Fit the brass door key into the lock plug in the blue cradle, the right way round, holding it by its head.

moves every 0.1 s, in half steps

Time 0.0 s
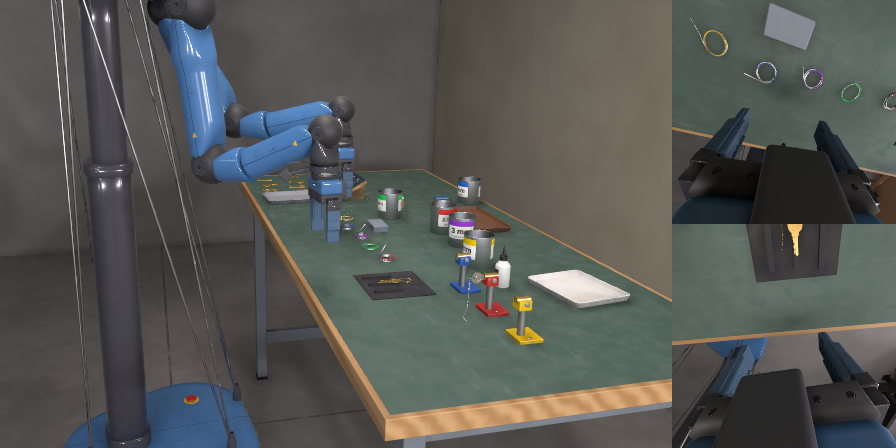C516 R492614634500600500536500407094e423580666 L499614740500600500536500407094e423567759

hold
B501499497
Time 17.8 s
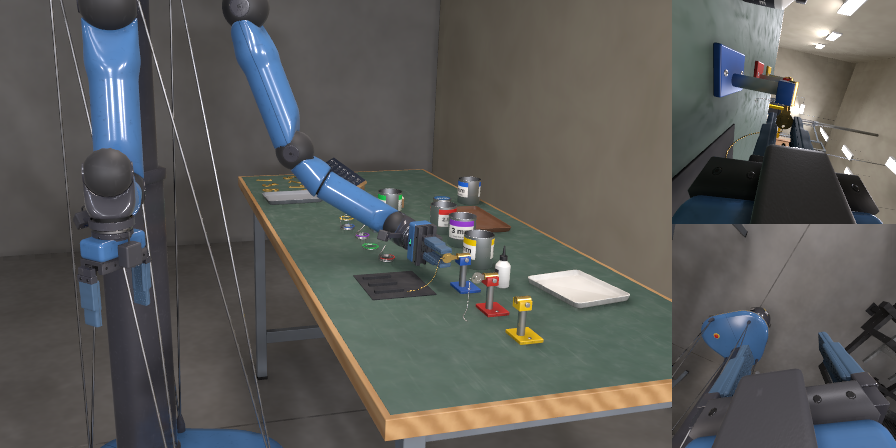C516 R412614518500600500452500412094e392580591 L561624629541505409502400496022e471576691

L514498505
L516498505
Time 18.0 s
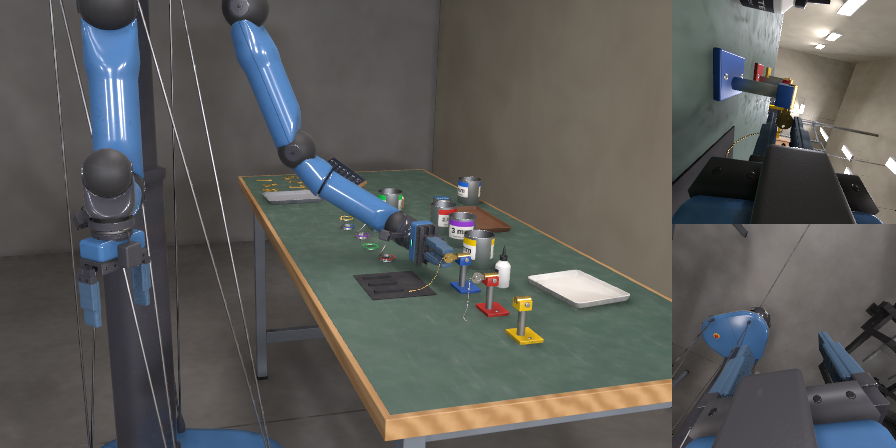C516 R412614518500600500452500412094e392580591 L562624629541505409502400495022e472575691

L516498505
L516498505
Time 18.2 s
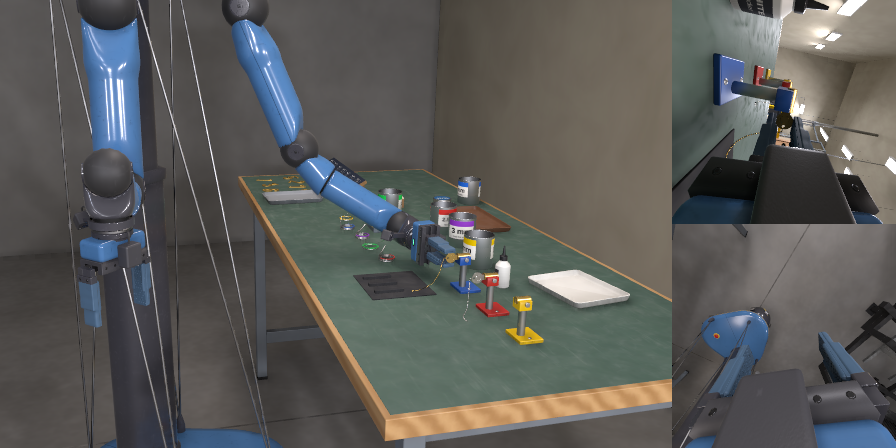C516 R412614518500600500452500412094e392580591 L562624629541505409502400496022e474575691

L516498505
L500500500500500500500
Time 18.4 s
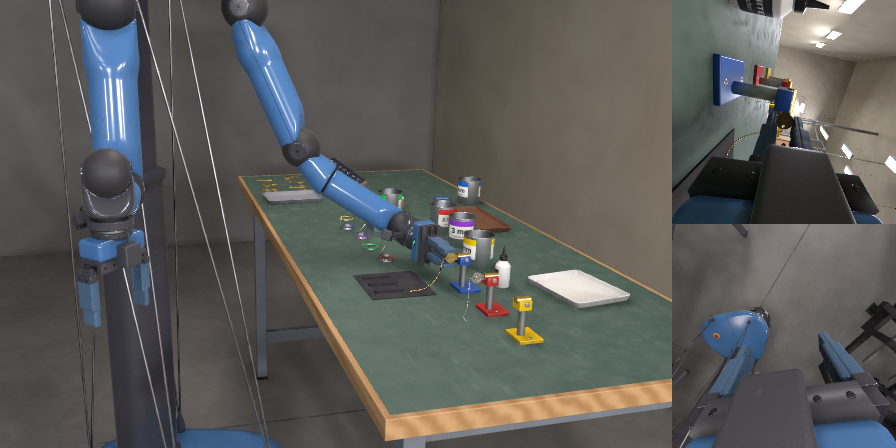C516 R412614518500600500452500412094e392580591 L562624629540505409502400496022e475574691

L500500500500496500500
hold
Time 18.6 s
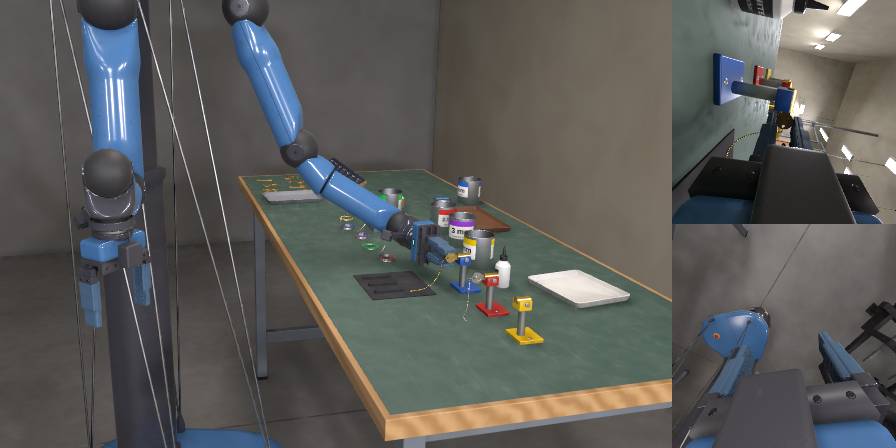C516 R413614518500600500452500412094e392580591 L562625629542505409502400496022e474575691

hold
hold
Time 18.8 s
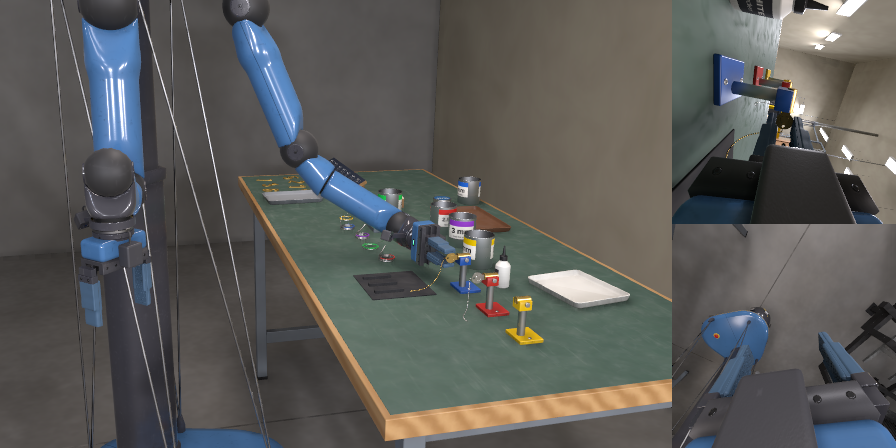C516 R412614518500600500452500412094e392580591 L562625629542505409502400496022e474575691

hold
L502498502500500500520
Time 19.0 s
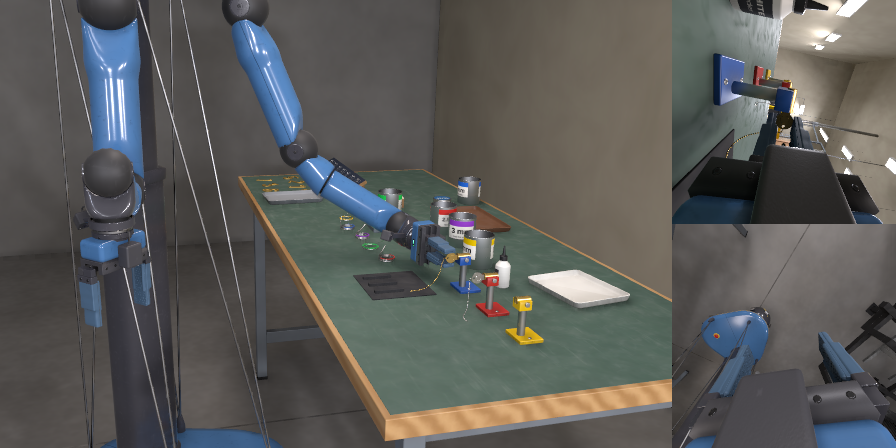C516 R412614518500600500452500412094e392580591 L562625629542505409502400495022e474575691

hold
L502498500500498500500
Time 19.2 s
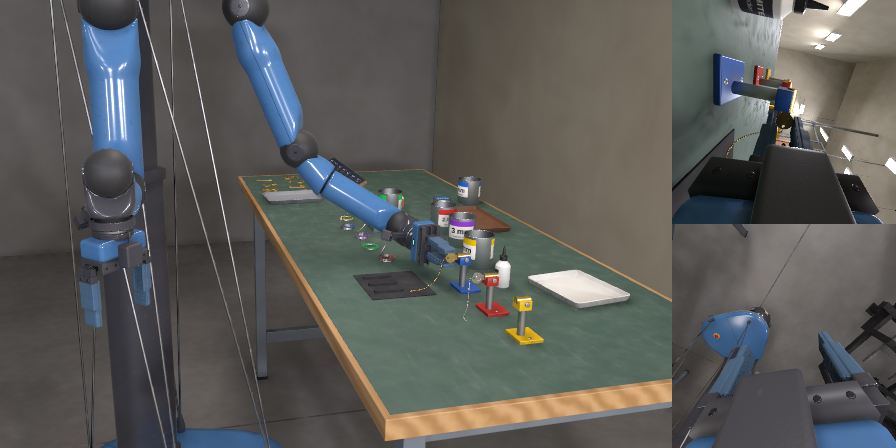C516 R412614518500600500452500412094e392580591 L562625629542505409502400495022e474575691

hold
hold
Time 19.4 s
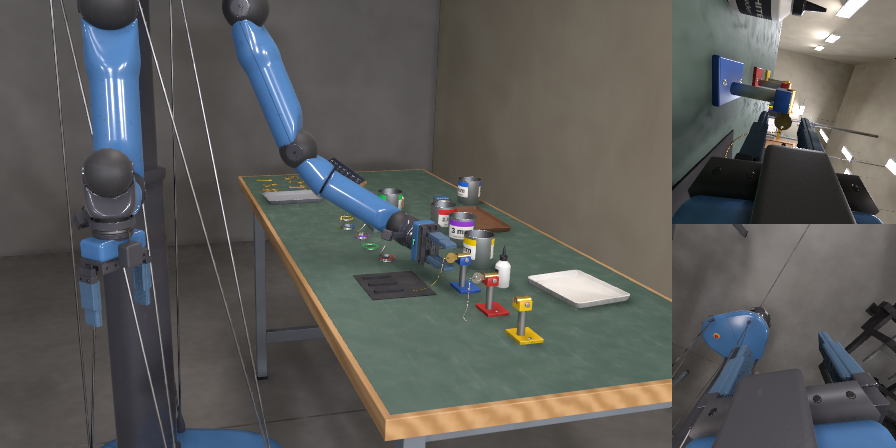C516 R412614518500600500452500412094e392580591 L563624629542505410502400495042e473575691

hold
L498500502
L493500512
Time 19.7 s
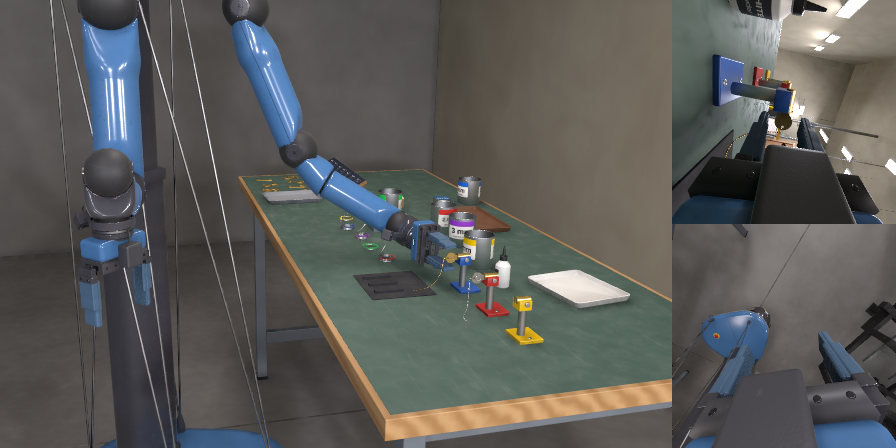C516 R412614518500600500452500412094e392580591 L563624629542505410502400495042e473575691

L488498525
L481496541
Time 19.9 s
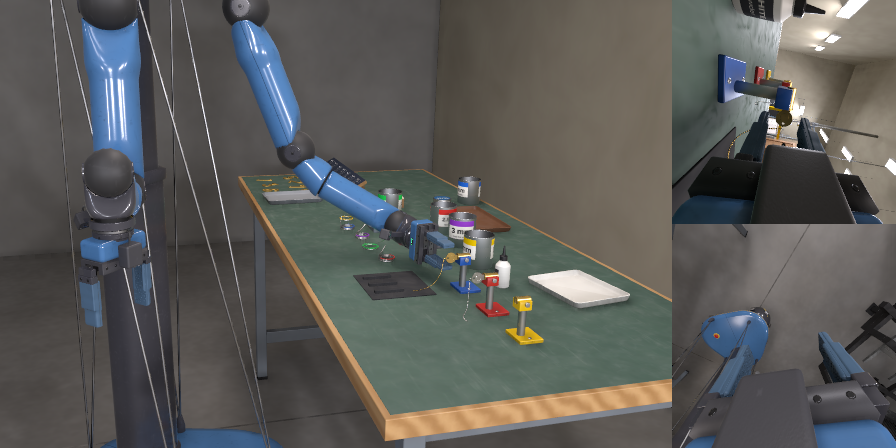C516 R412614518500600500452500412094e392580591 L561624632543505410502400495042e471576692

L476492552
L472472558
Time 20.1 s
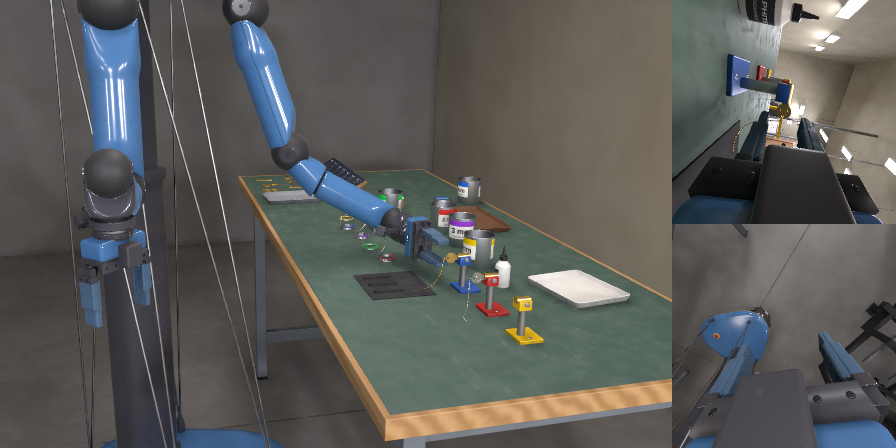C516 R412614518500600500452500412094e392580591 L559624638543505410502400495042e467577694

L474452556
L481444541
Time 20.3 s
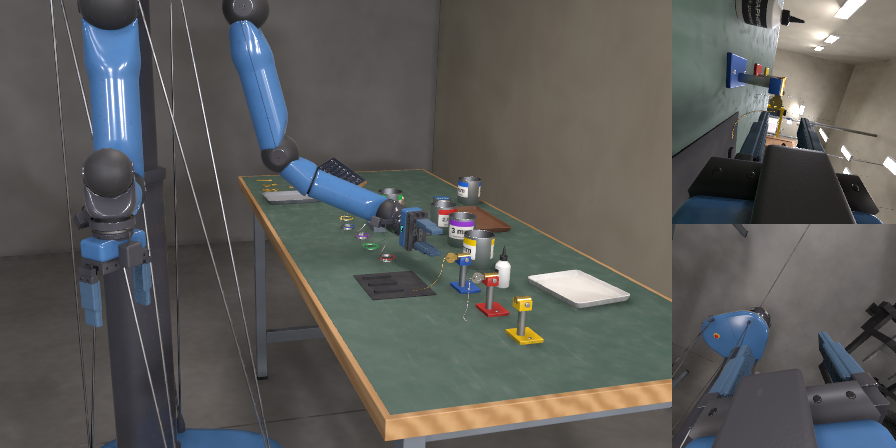C516 R412614518500600500452500412094e392580591 L556619644543505410502400495042e460579696

L488446521
L495456510
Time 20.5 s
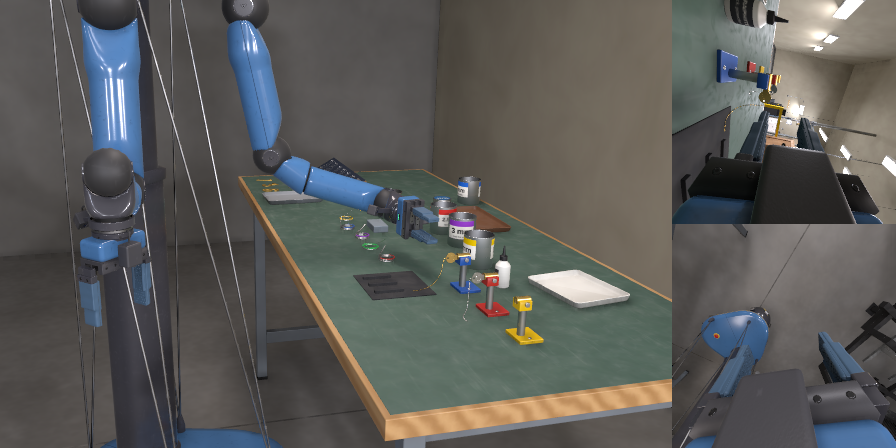C516 R412614518500600500452500412094e392580591 L555614646543506410502400495042e455580696

L498470504
L500484502
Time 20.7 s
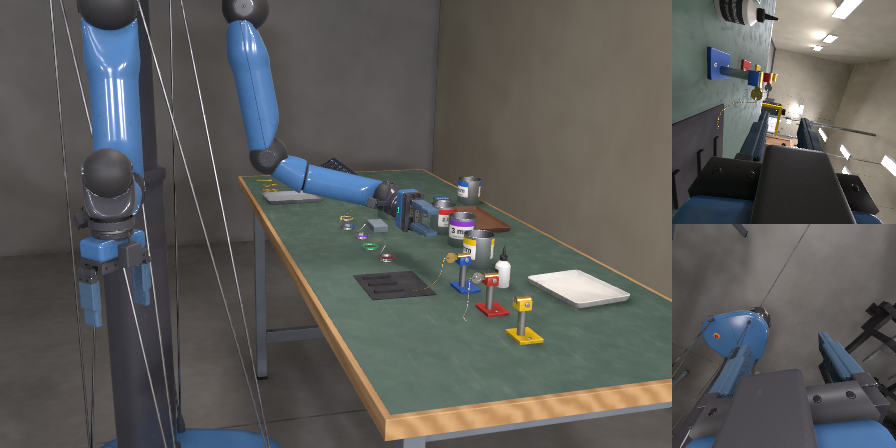C516 R412614518500600500452500412094e392580591 L554609647543505410502400495042e454580696

hold
hold
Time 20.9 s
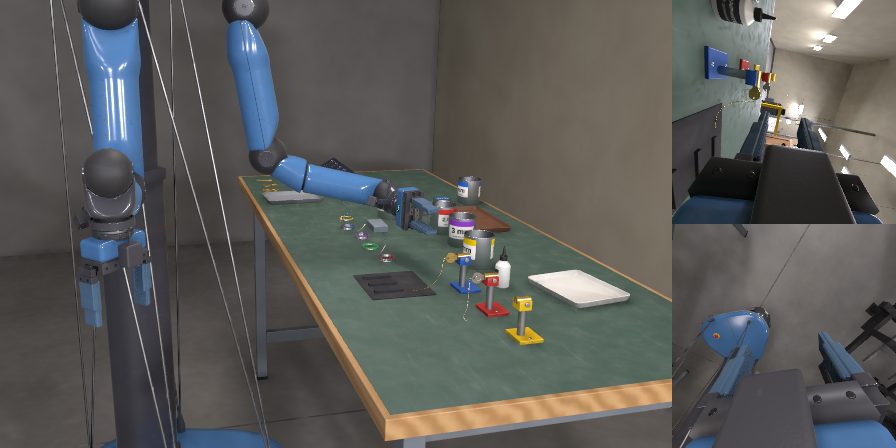C516 R412614518500600500452500412094e392580591 L554608647542505410502400495042e453580696

hold
hold
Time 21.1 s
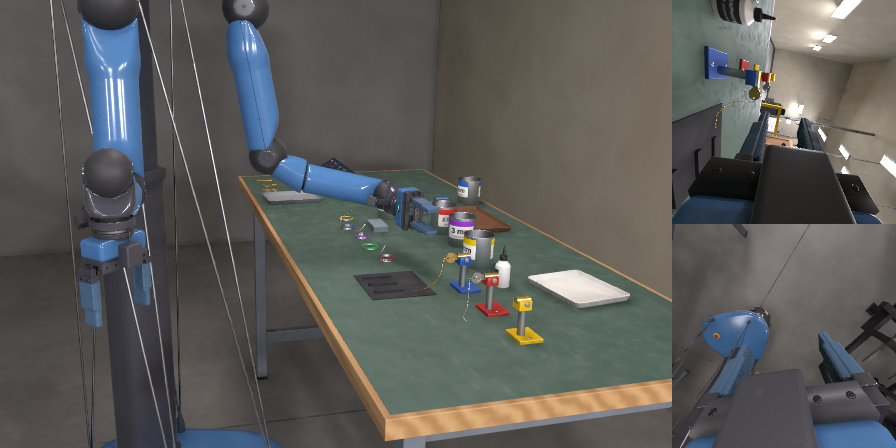C516 R412614518500600500452500412094e392580591 L554608647542505410502400495042e454580696

hold
hold
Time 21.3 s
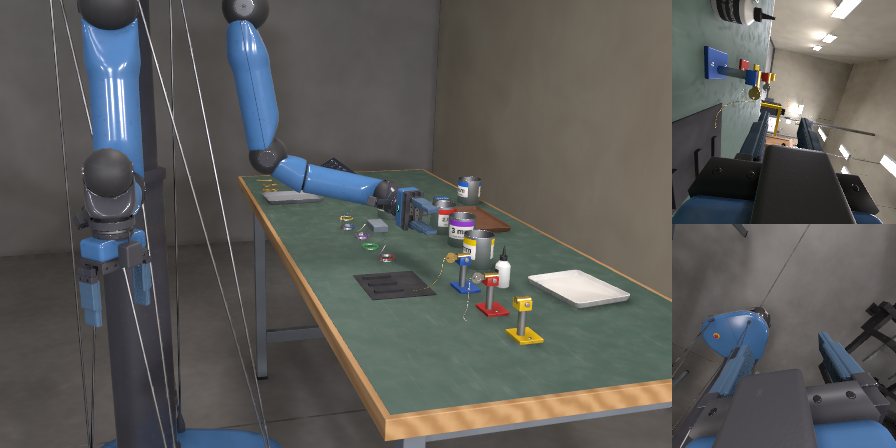C516 R412614518500600500452500412094e392580591 L554608647542505410502400495042e454580696

hold
hold
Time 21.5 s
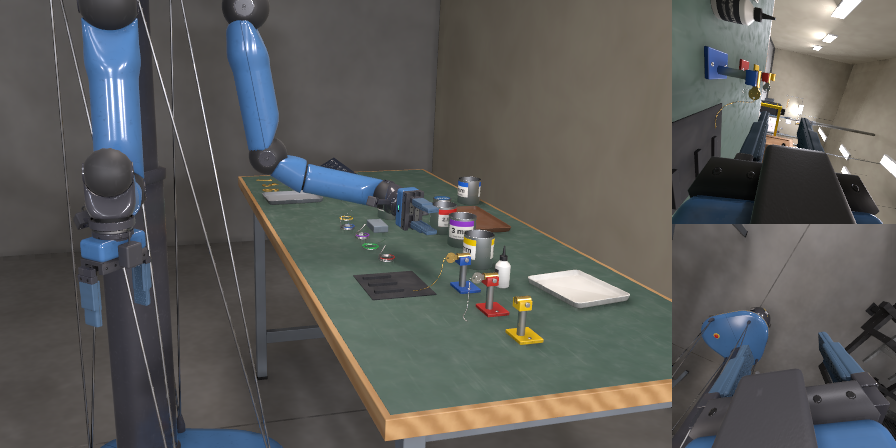C516 R412614518500600500452500412094e392580591 L554608647542505410502400495042e454580696

done
